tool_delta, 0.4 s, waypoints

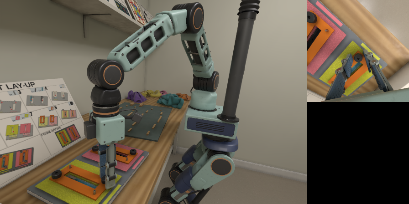R -110 310 366, 0 100 0, 59 0 -81, 36. Base. Camera 359, 2 24 97, 100 -6 0

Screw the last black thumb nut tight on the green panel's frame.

R498500499499500495482
